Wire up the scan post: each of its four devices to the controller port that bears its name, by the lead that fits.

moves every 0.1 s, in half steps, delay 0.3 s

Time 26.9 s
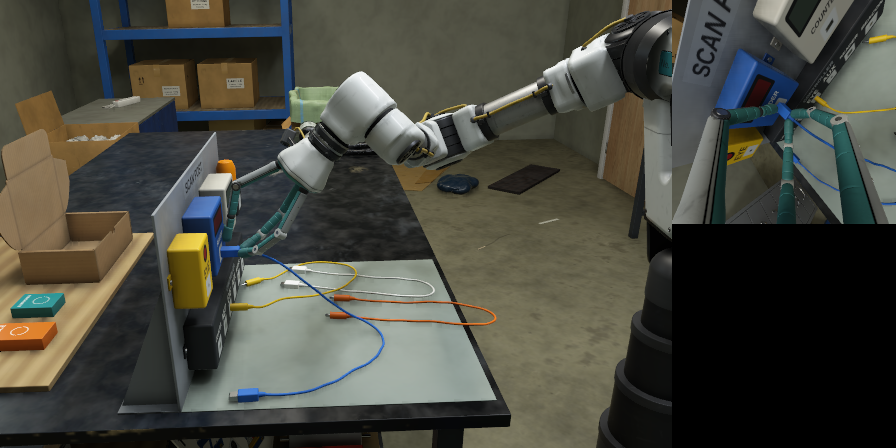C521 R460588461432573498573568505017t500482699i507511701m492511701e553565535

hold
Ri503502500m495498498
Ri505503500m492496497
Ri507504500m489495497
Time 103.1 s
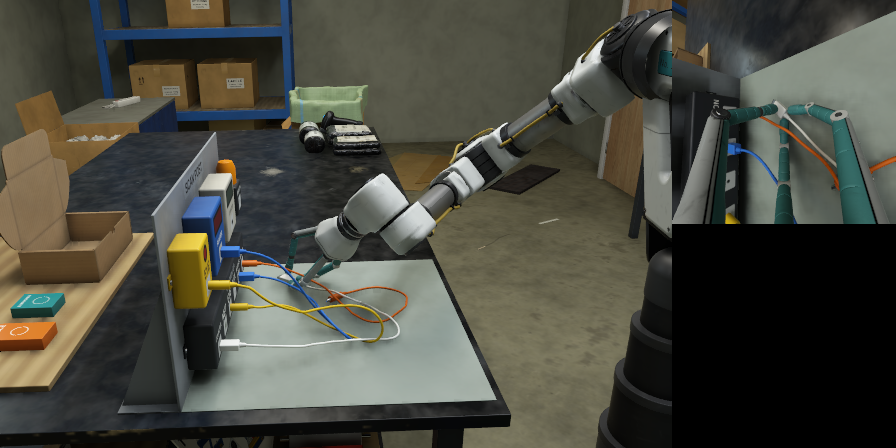C521 R476630515445570545555571456016t500482699i511506699m489506699e577581550

Ri500507502m497505504
Ri500509502m496508503
R500504500i487501498m510500499
Ri481498495m518496494
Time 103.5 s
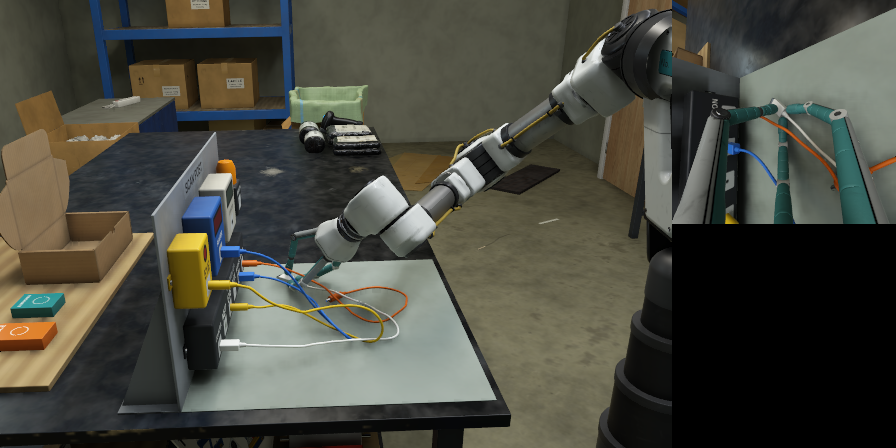C521 R477630515445570545555571456014t500482699i511504699m490504699e577581549

Ri484497496
Ri489500497m514500495
Ri490502498m514501496
hold
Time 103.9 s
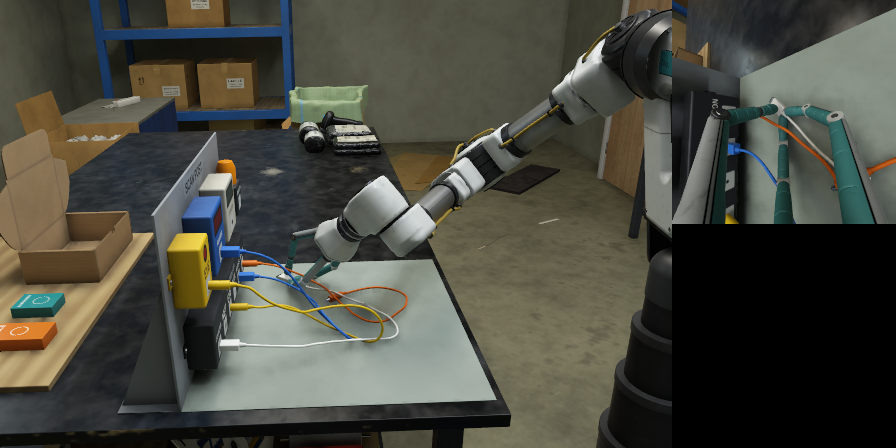C521 R476630515445570545555571456010t500482699i507504699m492503700e577581549

hold
Ri491502498
hold
Ri492503499m513502496
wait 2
R504482499
R507458500
